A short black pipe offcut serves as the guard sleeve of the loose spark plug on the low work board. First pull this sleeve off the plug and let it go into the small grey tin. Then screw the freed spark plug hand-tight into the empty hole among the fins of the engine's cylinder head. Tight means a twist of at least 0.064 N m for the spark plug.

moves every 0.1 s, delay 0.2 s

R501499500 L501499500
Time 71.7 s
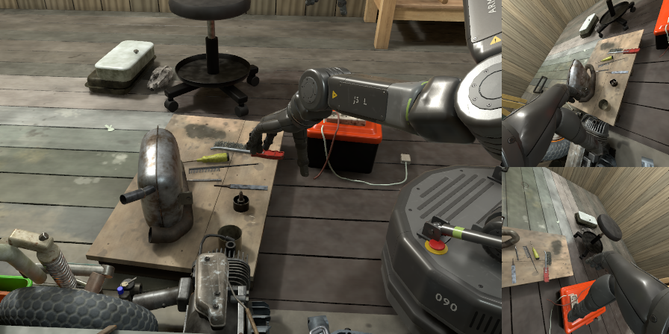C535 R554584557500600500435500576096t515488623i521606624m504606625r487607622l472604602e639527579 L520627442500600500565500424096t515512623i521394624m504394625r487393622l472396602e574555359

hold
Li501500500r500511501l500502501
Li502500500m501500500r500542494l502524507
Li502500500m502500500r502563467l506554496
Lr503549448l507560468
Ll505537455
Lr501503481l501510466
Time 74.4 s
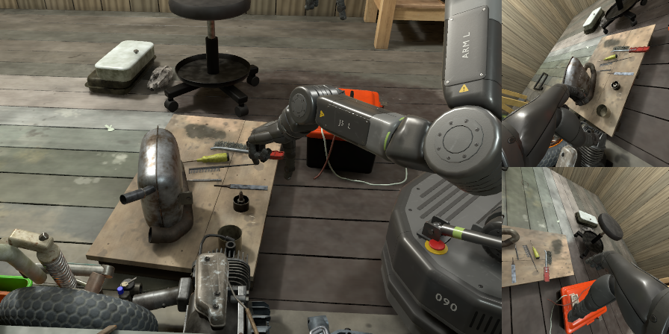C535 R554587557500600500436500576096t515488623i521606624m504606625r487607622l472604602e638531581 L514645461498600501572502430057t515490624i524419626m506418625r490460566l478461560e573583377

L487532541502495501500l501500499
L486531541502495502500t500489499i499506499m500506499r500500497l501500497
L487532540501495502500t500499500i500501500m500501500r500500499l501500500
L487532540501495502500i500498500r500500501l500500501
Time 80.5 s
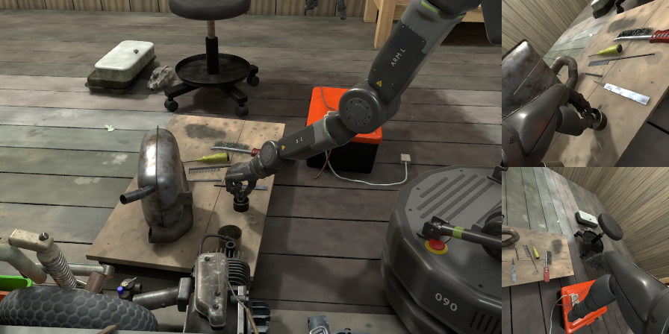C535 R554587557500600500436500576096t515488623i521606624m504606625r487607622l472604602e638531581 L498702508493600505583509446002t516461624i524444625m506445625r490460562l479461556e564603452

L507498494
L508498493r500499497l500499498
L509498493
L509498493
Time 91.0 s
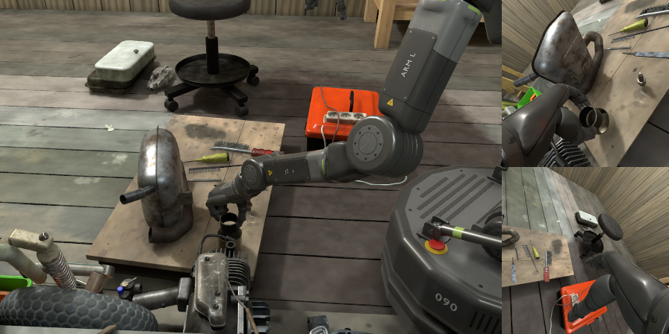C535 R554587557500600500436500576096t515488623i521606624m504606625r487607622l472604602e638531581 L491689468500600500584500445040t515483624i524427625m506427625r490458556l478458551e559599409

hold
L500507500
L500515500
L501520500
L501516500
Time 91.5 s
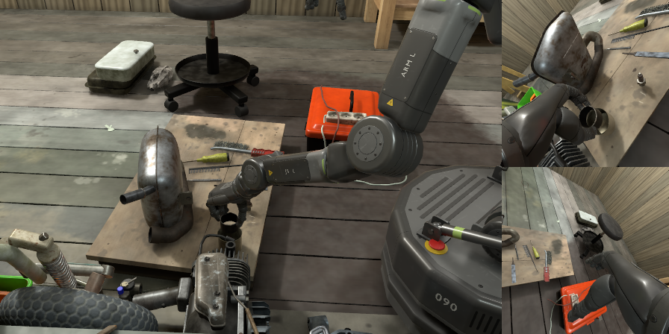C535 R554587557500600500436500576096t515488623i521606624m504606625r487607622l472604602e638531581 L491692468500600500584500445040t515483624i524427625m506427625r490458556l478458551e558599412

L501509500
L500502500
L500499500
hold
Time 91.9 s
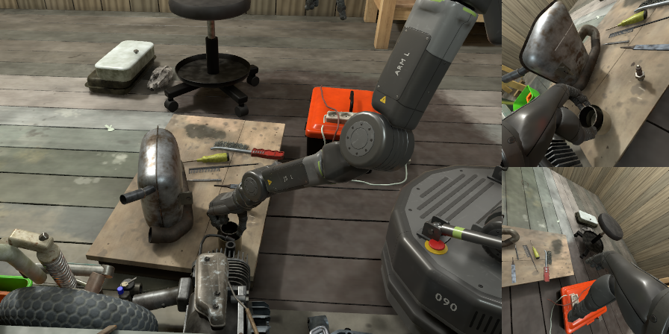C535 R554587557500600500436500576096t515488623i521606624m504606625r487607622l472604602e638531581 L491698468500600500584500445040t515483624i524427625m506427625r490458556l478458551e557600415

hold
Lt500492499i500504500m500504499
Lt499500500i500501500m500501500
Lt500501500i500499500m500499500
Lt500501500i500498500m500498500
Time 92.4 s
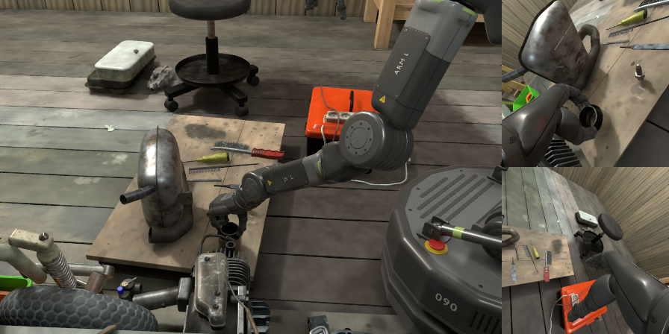C535 R554587557500600500436500576096t515488623i521606624m504606625r487607622l472604602e638531581 L491698468500600500584500445042t515484624i524427625m506427625r490458556l478458551e557600415

Lt500501500i500497500m500497500
Lt500502500i500497500m500497500
Lt500504500i500494500m500494500r500500503l501502502
Lt500503500r500501504l500501503
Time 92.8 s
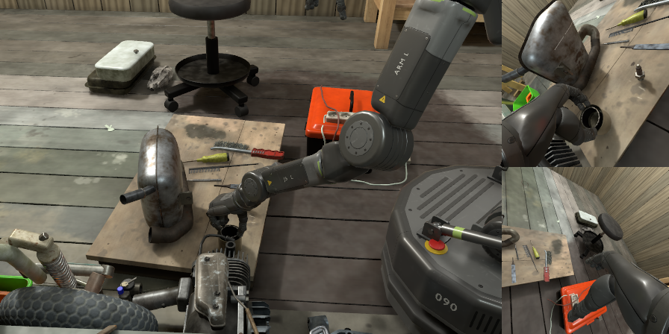C535 R554587557500600500436500576096t515488623i521606624m504606625r487607622l472604602e638531581 L491698468500600500584500445046t515485624i524424625m506424626r490458556l478458551e557600415

Lt500501500i499497500r500502507l501502506
Ll500501504
L502494503r500500504
L504485510r500500502l500500502
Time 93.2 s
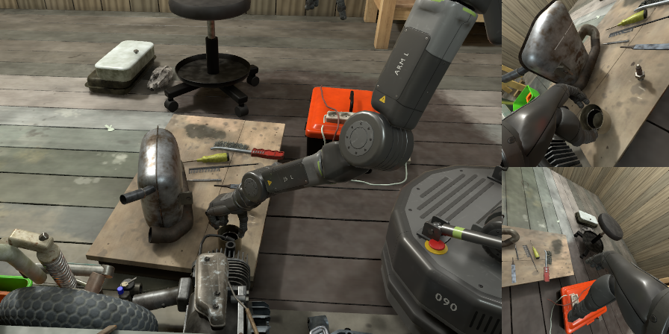C535 R554587557500600500436500576096t515488623i521606624m504606625r487607622l472604602e638531581 L491698468500600500584500445054t515488624i524419625m506419626r490460563l479460556e557600415

L508482522r500500502
L512488534r500500502e511508516
L515496544l500500501e510510529
L516499549
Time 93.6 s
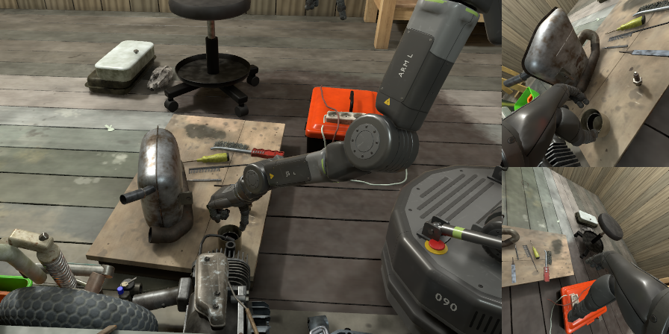C535 R554587557500600500436500576096t515488623i521606624m504606625r487607622l472604602e638531581 L494693476500600500584500445054t515488624i523419625m506419626r490460565l478460558e561602417

L516500549
L516500547
L514500540l501501501
L512500533
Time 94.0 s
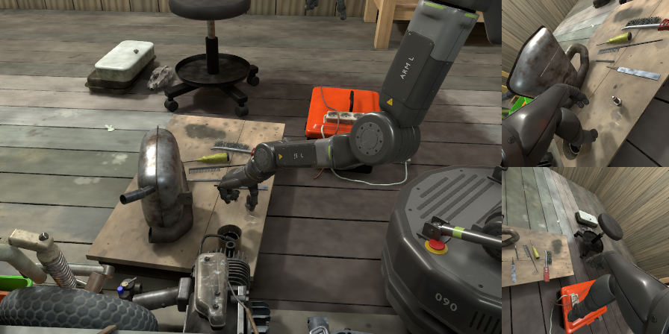C535 R554587557500600500436500576096t515488623i521606624m504606625r487607622l472604602e638531581 L499693493500600500584500445054t515488624i523419625m506419626r490460566l478460559e566605431

L507499521
L503499510
L501499502
hold
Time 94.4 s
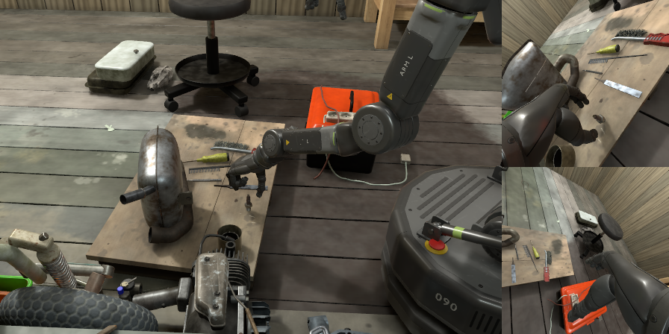C535 R554587557500600500436500576096t515488623i521606624m504606625r487607622l472604602e638531581 L503694505500600500584500445054t515488624i523419625m506419626r490460566l479461560e568606440

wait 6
L500499499
hold
L500499499
hold
hold
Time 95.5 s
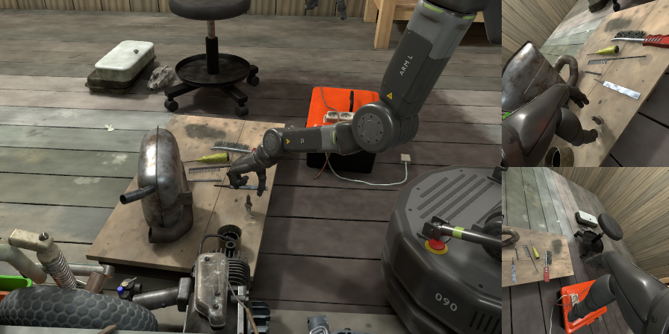C535 R555587557500600500436500576096t515488623i521606624m504606625r487607622l472604602e638531581 L503694504500600500584500445054t515488624i523419625m506419626r490460566l479461560e568606439

L500504499501500502500t500494500i500505500m500506500
L500510499502500503500t500489500i500511500m500511500
L501513499502500504500t500488500i500512500m500512500
L501513500502500504500t500489500i500511500m500511500
L500512499502500504500t500497500i500505500m500506500
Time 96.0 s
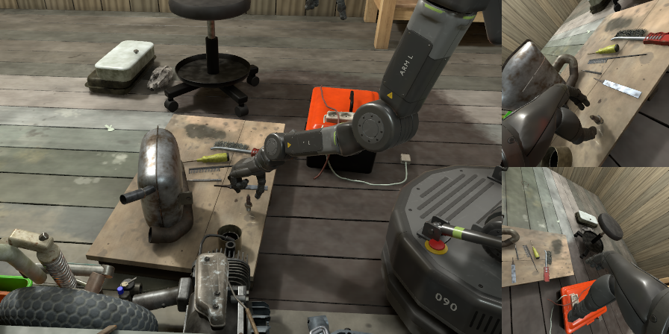C535 R554587557500600500436500576096t515488623i521606624m504606625r487607622l472604602e638531581 L503698504497600502584504445035t515478625i523429626m506429626r490460566l479461560e569606442

L501511500502500503500t500497500i500504500m500504500
L502507500t500498499m500502499
L502502501501500501500t501493498i500504499m500504498r500500498l500499498
Lt500499500i500501500m500501500r500500499l500499500
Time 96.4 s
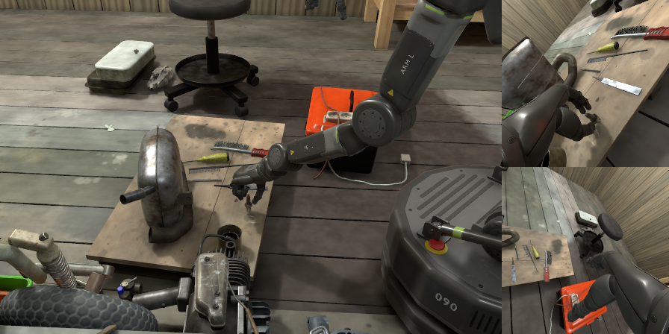C535 R554587557500600500436500576096t515488623i521606624m504606625r487607622l472604602e638531581 L503703504493600504584508446022t515473624i523436626m506436625r490460566l479461560e569605447

L500498499t500496500i500502500m500502500l500500499
Lt500493498i500503499m500503499r500500497l500500498
Lt500497500i500505500m500504500r500500501l500500501
Lt500499501m500503501
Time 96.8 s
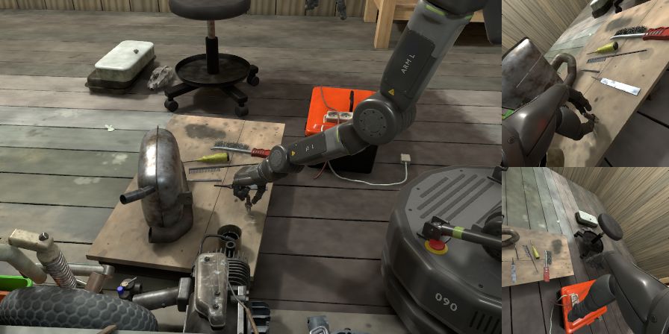C535 R555587557500600500436500576096t515488623i521606624m504606625r487607622l472604602e638531581 L504703504493600505583509446014t515467623i523439625m506439624r490460564l479461558e570605448

Li500503501m500503501
Lt500498501i500505500m500504500
Lt500496500i500506500m500505500
Lt500495500i500506500m500505500
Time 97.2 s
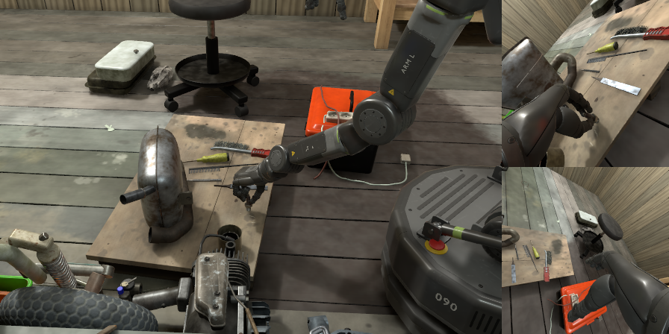C535 R555587557500600500436500576096t515488623i521606624m504606625r487607622l472604602e638531581 L503703504492600505583509446008t515466624i524443626m506443625r490460566l479461560e570605447

Lt500499500i500501500m500505500
Lt500496499i499503499m500501499l500500499
Lt501491497i499504498m500502498r500500498l500500498
Lt501488496i499505498m500503498r500500497l501500497
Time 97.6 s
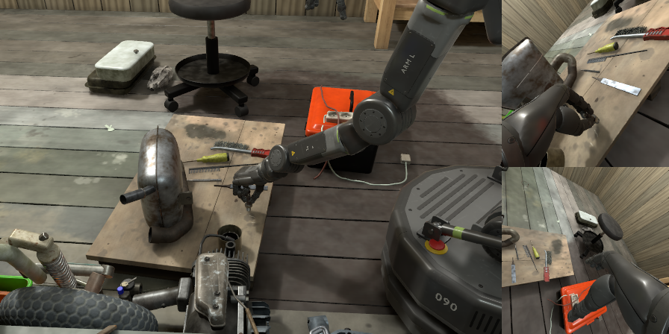C535 R555587557500600500436500576096t515488623i521606624m504606625r487607622l472604602e638531581 L503702504492600505583509446004t515465625i524447626m506446626r490460566l479461560e570605447

L500495499m500504498r500500497
L500489499t501489497i498506498m499505498r500500497l501499497
L500481500500497500500r500500497
L501473502500493500500i498507498r500500497l500500498
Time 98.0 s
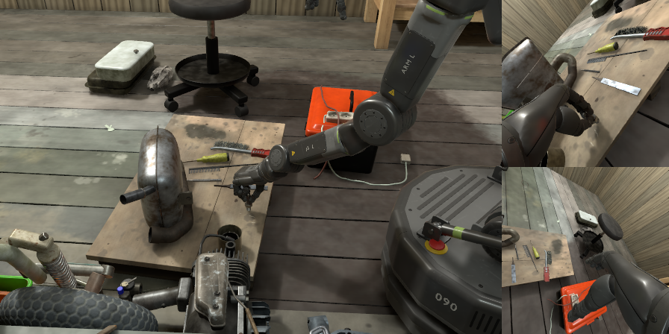C535 R554587557500600500436500576096t515488623i521606624m504606625r487607622l472604602e638531581 L503700504492600504584509446002t515463624i524447626m506446625r490460562l479460556e570606445

L501466501500488500500m500505497r500500497l500500498
L500460498500485500500t501489496i499507497l500500498e522503493
L499456492500483500500t501488496r500499497l500499498e514503485
L497456483500482500500l500499498e505502476
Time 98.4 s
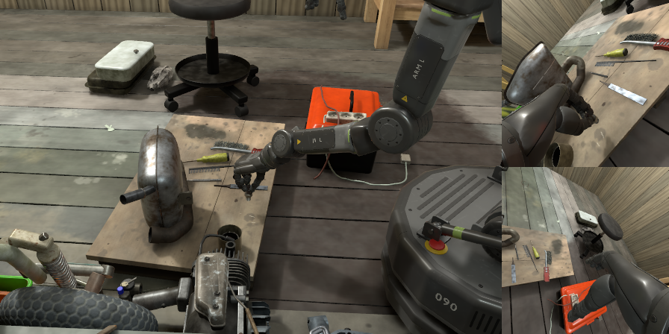C535 R555587558500600500436500576096t515488623i521606624m504606625r487607622l472604602e638531581 L503687504492600503592509461001t515463624i524448626m506446625r490460559l479460553e579607442

L496463472500482500500e498500470
L494473463500482500500m500506497r499499499l500499499e491498465
L493482456500482500500e487496462
L493488454500483500500e490496466
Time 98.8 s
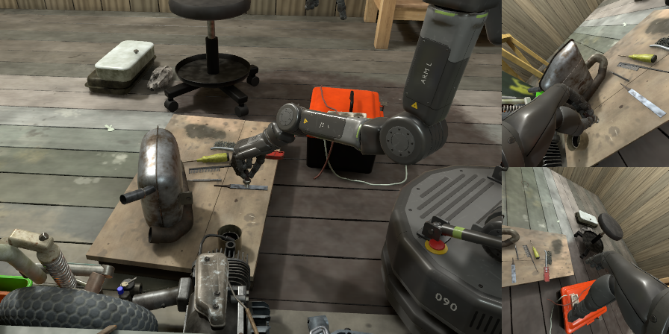C535 R555587557500600500436500576096t515488623i521606624m504606625r487607622l472604602e638531581 L501673492491600501599509485001t515463624i524448625m506446625r490459557l478458551e579607430

L493488454500483500500r500498499e499496475
L493488453500482500500
L493488453500482500500
L493490452500482500500
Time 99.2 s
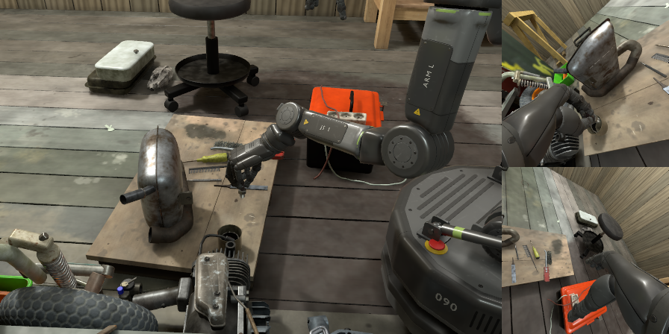C535 R554587557500600500436500576096t515488623i521606624m504606625r487607622l472604602e638531581 L499669476491600500599509506001t515463624i524448625m507446625r490457556l478458551e578606418

L492492453500483500500
L493495454499483500500
L493499455499482500500
L494502461500482500500e499499496
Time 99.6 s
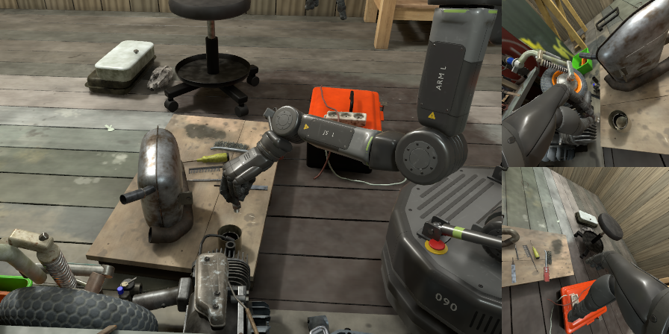C535 R554587557500600500436500576096t515488623i521606624m504606625r487607622l472604602e638531581 L495666456492600498595509530001t515463624i524448625m507446625r490457556l478458551e582605413

L496504469500485500500e494498495
L497504475499488500500e494498496
L497502483500493500500e497500500
L499501491500496500500e498501501
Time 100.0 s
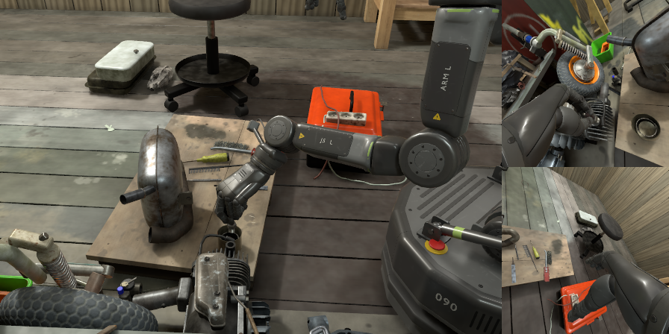C535 R554587557500600500436500576096t515488623i521606624m504606625r487607622l472604602e638531581 L493668443493600496586509550001t515463624i524448625m507446625r490457556l478458551e581604411

hold
hold
L500498501
hold
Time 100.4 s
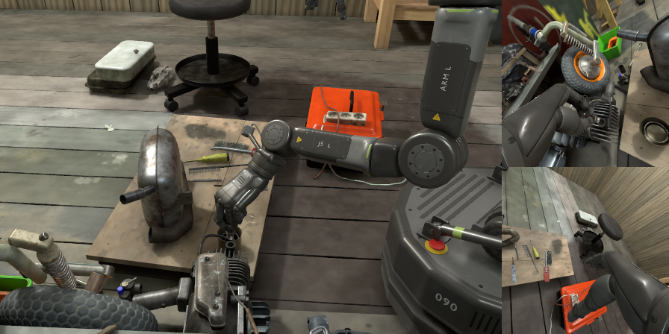C535 R554587557500600500436500576096t515488623i521606624m504606625r487607622l472604602e638531581 L493669441493600495584509553001t515463624i524448625m507446625r490457556l478458551e581604411

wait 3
L500503500499500500500
L500507500499500499500
L500509501499500499500
L500507501
